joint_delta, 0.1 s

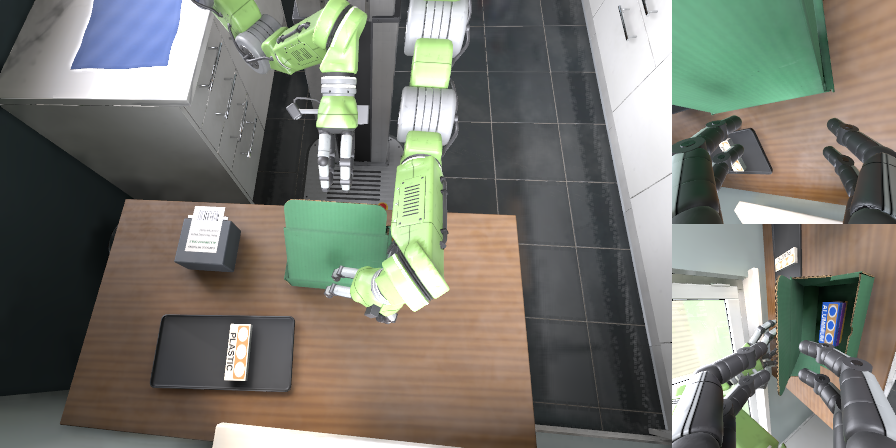R joints -53 -35 72 95 103 115 -2, 452 26 1105, 79 -1 -62, -62 0 -79, 34, tips 18 -25 146, 18 25 147, -18 25 147, -18 -25 146. L joints -4 33 32 42 151 133 32, 640 74 970, -1 -33 -94, 31 90 -32, 95, tips 18 55 146, 18 -55 147, -18 -56 147, -18 56 147. Torso joints 745. Base. Camera 757 99 1717, -34 -10 -94, -8 99 -8

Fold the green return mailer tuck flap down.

R501500498502503497503501t500500500i500500500m500500500r500500500 L452499478521521465567501t500500500i500500500m500500500r500500500 B500500500
